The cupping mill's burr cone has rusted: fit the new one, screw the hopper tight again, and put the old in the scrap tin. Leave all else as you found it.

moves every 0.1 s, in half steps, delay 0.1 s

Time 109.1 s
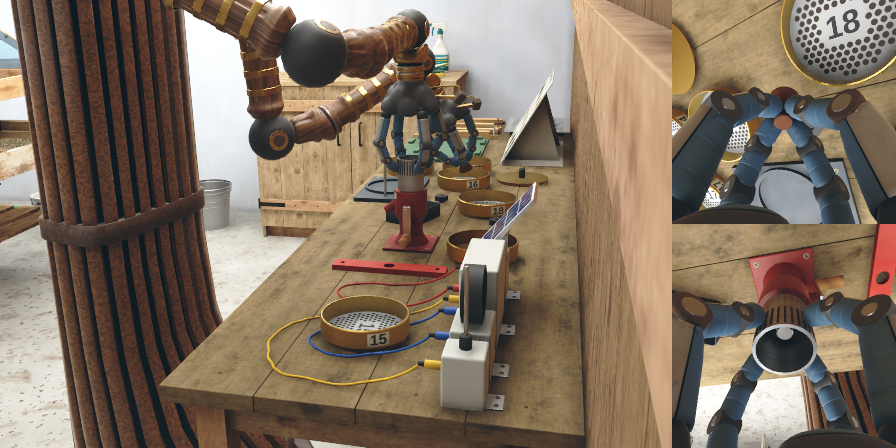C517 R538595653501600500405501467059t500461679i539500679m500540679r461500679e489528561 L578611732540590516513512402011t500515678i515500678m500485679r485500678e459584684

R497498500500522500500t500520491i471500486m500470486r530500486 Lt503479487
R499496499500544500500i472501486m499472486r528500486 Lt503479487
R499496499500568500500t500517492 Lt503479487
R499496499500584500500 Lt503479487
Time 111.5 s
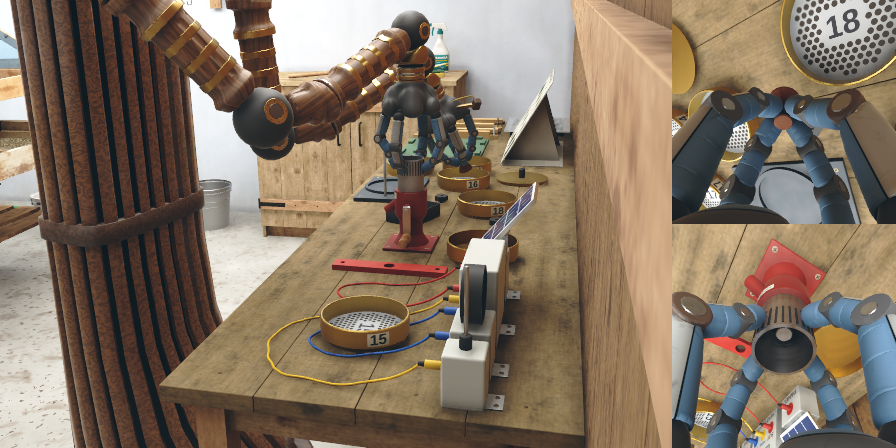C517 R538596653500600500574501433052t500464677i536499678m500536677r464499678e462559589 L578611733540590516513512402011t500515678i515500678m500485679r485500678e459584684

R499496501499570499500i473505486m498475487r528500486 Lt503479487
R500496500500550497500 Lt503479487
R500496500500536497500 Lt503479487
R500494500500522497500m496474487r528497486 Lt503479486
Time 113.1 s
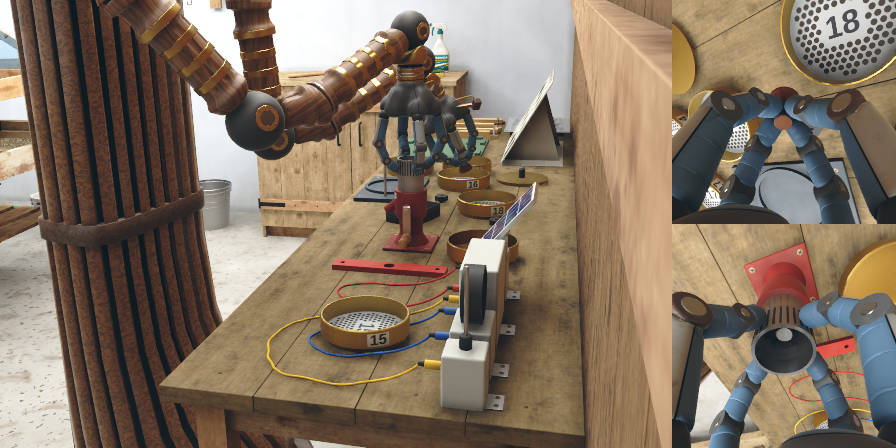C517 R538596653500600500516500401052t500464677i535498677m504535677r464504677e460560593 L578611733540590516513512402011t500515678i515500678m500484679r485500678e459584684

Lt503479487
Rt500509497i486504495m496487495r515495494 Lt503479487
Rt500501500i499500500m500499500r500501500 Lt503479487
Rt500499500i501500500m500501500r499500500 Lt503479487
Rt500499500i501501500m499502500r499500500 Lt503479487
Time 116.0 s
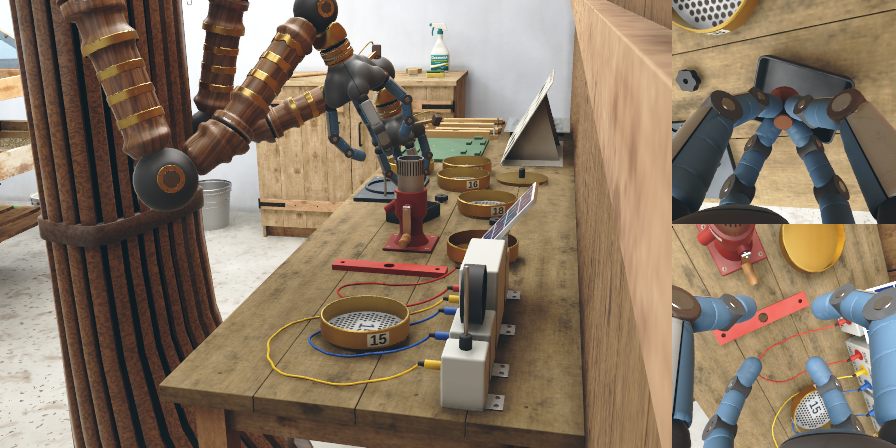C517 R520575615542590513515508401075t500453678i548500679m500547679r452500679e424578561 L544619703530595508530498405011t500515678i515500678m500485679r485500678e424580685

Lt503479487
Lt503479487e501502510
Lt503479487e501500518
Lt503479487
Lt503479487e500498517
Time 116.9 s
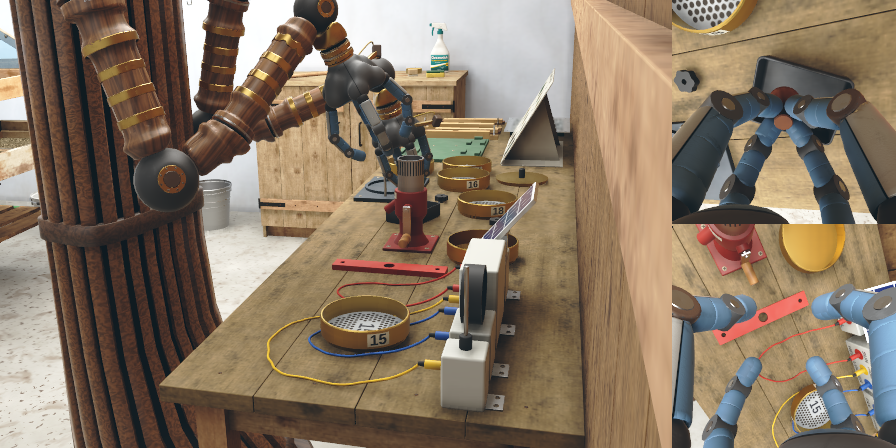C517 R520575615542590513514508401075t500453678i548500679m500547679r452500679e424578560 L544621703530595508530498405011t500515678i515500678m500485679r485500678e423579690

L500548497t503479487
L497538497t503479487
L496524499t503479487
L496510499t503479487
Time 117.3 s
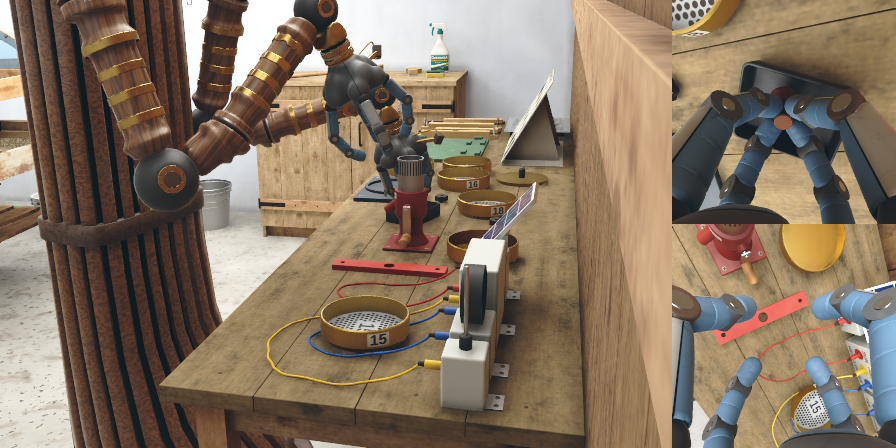C517 R520575615542590513514508401075t500453678i548500679m500547679r452500679e424578560 L545630702530595508530498405011t500515678i515500678m500485679r485500678e421579690

Lt503479487
Lt503479487i470502479
Lt503479487
Lt502484490i476502485m502522486r520500487
L497498500500498500500t501494497i492501496m501508496r507500496
L497496500497496500500t500501500i501500500m500499500r499500500
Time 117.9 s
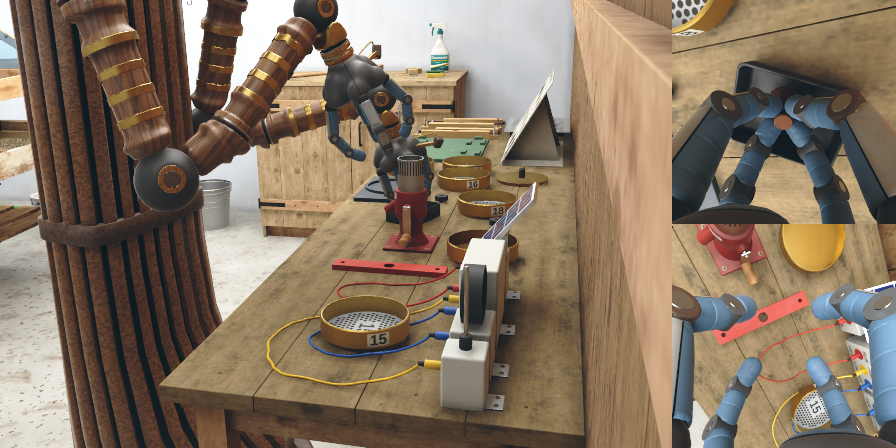C517 R520575615542590513514508401075t500453678i548500679m500547679r452500679e424578560 L545631702530595508530498405011t500515678i515500679m500484679r485500678e421579690

L497496500497496500500t500501500i501500500m500499500r499500500
L499496499499496499500t500502499i501500499m500499499r499500499
L499496499500500500500t500502499i502500499m500498499r498500499
L497494500t500505499i505500499m500494499r495500499
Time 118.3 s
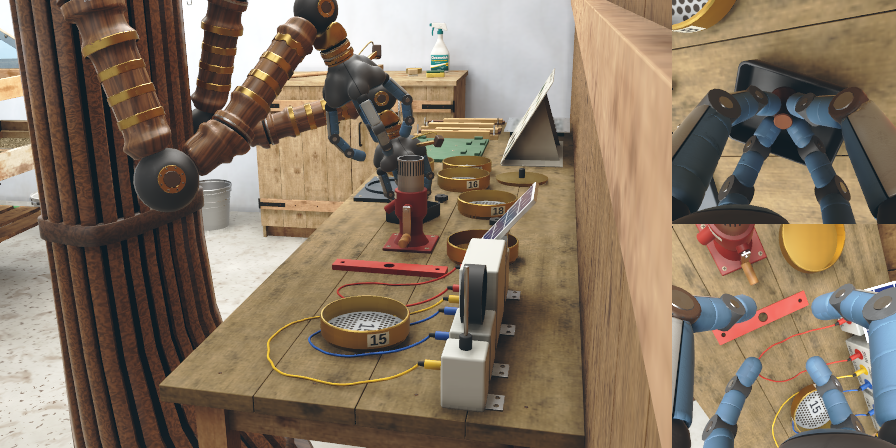C517 R520575615542590513514508401075t500453678i548500679m500547679r452500679e424578560 L545631702530595507533497406016t500518679i518500679m500482680r482500678e421579690

L497482500501502499500t500511501i512500500m500488500r487500501
L497468500t500515501i517500500m500485500r483500501
L499442501t500517500i518500500m500483500r481500501
L504420504t500514500i515500501m500485501r485500501
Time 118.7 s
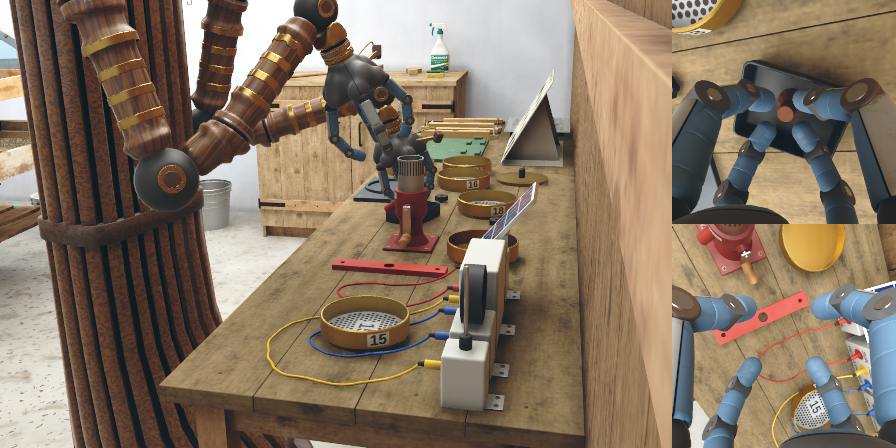C517 R520575615542590513514508401075t500453678i548500679m500547679r452500679e424578560 L545628702530595508532497405036t500528679i528500678m500472678r472500678e421579690

L517412511501500499500t500509500
L530412521503500497500r496500500
L541420532504500493500m500498500
L551430539506498491500
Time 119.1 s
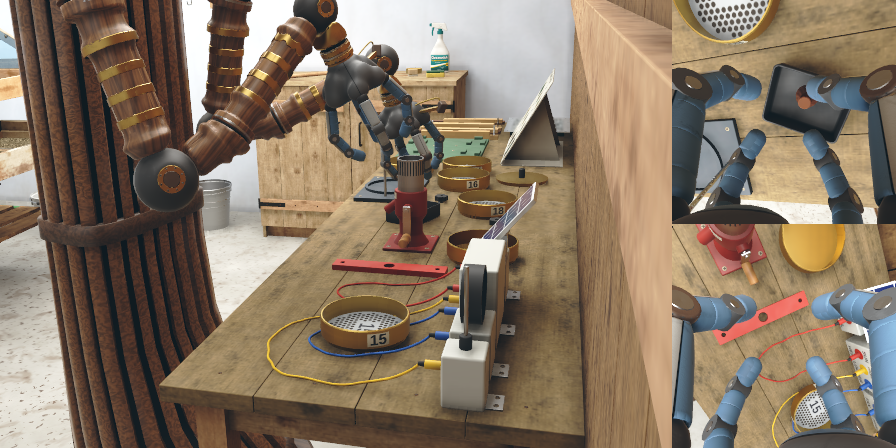C517 R520575615542590513514508401075t500453678i548500679m500547679r452500679e424578560 L549609705532594508531498405064t500542679i542500679m500458679r457500679e430582688

L554438542506498491500
L551444539504500493500
L538458530504500493500
L521472518
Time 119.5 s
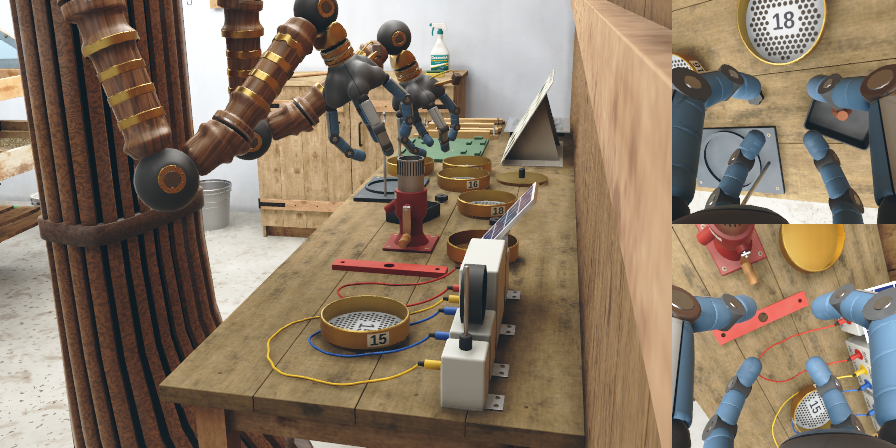C517 R520575615542590513514508401075t500453678i548500679m500547679r452500679e424578560 L562594715538592512532499405065t500543679i542500679m500458679r457500679e450584685

L507486507
L499494501
L497498500
hold
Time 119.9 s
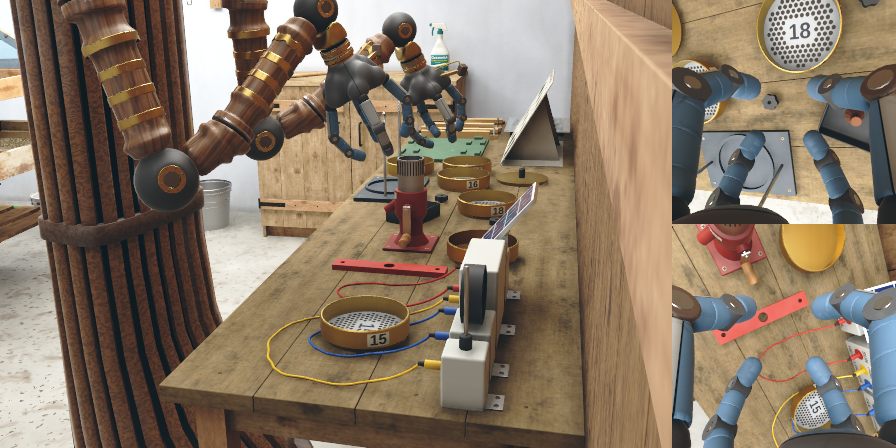C517 R520575615542590513514508401075t500453678i548500679m500547679r452500679e424578560 L564592717539591512532499405065t500543679i542500679m500458679r457500679e453584684

hold
hold
hold
hold
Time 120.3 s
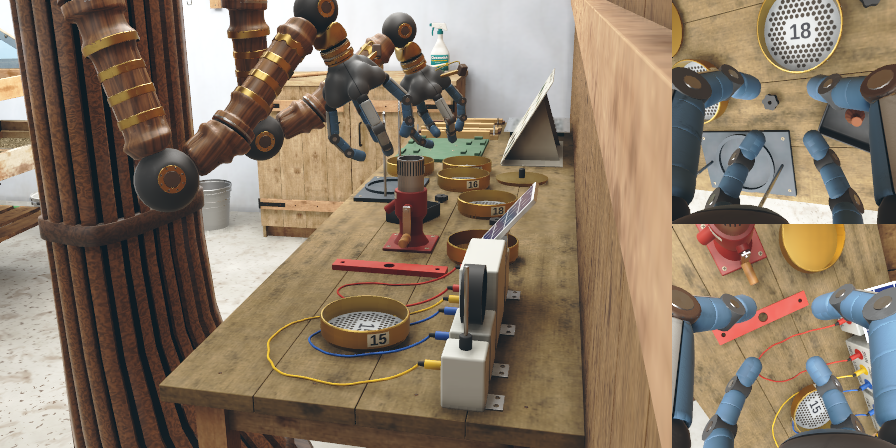C517 R520575615542590513514508401075t500453678i548500679m500547679r452500679e424578560 L564592717539591513532499405065t500543679i542500679m500458679r457500679e452584684

hold
hold
hold
hold
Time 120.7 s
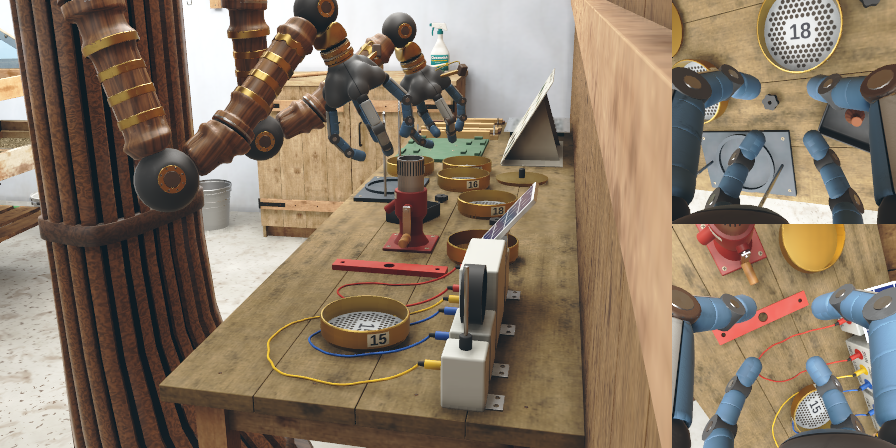C517 R520575615542590513514508401075t500453678i548500679m500547679r452500679e424578560 L564592717539591513532499405065t500543679i542500679m500458679r457500679e452584684

done
